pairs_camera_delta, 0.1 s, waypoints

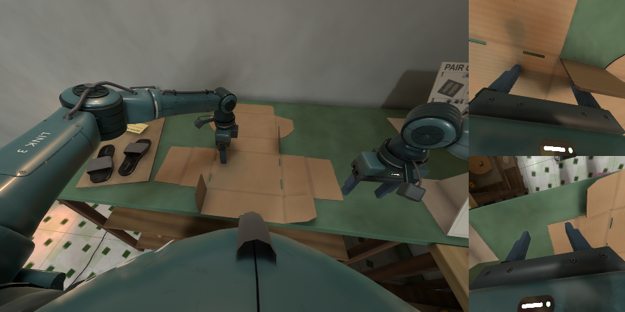R 326 90 435, 3 67 74, -99 -7 10, 70. L -33 -24 657, -1 67 74, 12 -74 66, 100. Base. Head 5 48. Camera 488, 0 -67 -74

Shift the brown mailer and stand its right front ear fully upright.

R: position x=+4 y=+14 z=-9 rotation rx=-0.3 ry=-0.1 rz=+0.0 | L: position x=+46 y=+14 z=+1 rotation rx=+0.2 ry=+0.0 rz=-0.1 grip=+1 | base forward=+0 left=+0 turn_left=+0.0 | head pan=-0.3 tilt=+0.0
